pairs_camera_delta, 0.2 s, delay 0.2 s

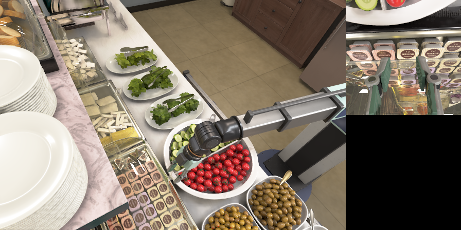R 6 224 837, -46 70 55, 51 72 -48, 38. Base. Camera 1717, 10 -60 -79

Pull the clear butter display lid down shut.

position x=+5 y=+23 z=+40 rotation rx=+0.5 ry=+0.7 rz=-0.6 grip=-8 | base forward=+0 left=+0 turn_left=+0.0
